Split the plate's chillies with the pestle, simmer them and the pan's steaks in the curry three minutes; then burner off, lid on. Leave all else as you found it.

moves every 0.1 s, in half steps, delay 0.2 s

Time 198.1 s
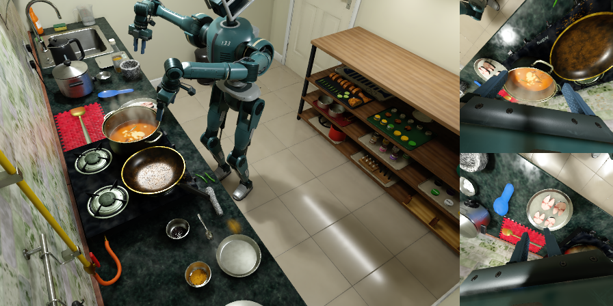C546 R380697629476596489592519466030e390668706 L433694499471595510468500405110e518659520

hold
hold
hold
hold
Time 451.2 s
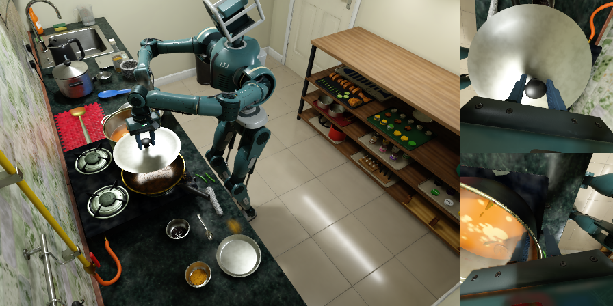C546 R409734538511598486567503574038e398686620 L420704457495599491413491452039e498660462

R500488503502500499500
R498462507503498497500
R495436510
R489424509
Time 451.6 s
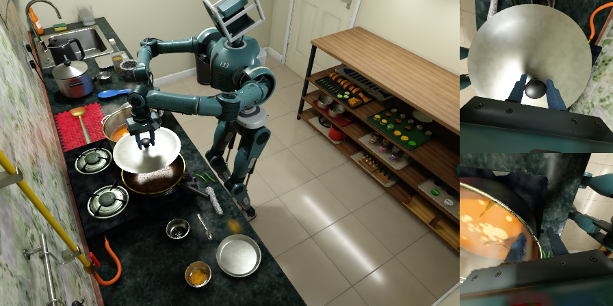C546 R409730539512598488567501575044e398685620 L420704457495599491413491452039e498660462

R476420512497504497513
R457420521491512492500
R440422528485520489525
R430426532483524486500
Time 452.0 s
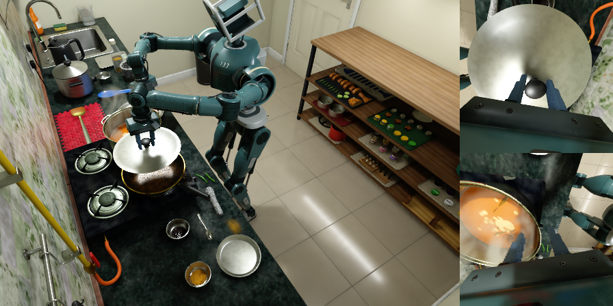C546 R404713541515598484569501572056e398678623 L420704457495599491413491452039e498660462

R425426533481524484522
R425428533481524484500
R425426533483526486520
R425426533483526486500
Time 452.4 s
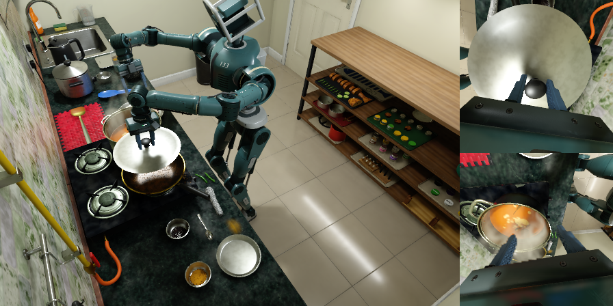C546 R389697549521593468581502558087e398675632 L420704457495599491413491452039e498660462

R428430530483524486515
R437440528484522488500
R456458520489516491500
R477478510
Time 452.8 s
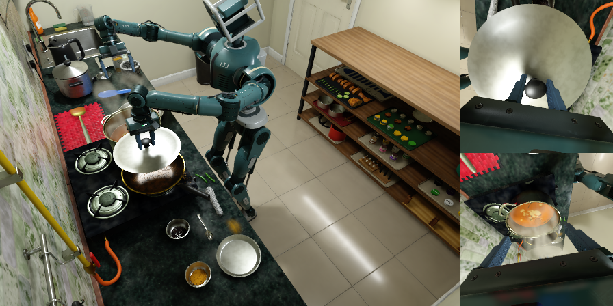C546 R374683555523585453590499543110e399672635 L420704457495599491413491452039e498660462

hold
hold
hold
hold
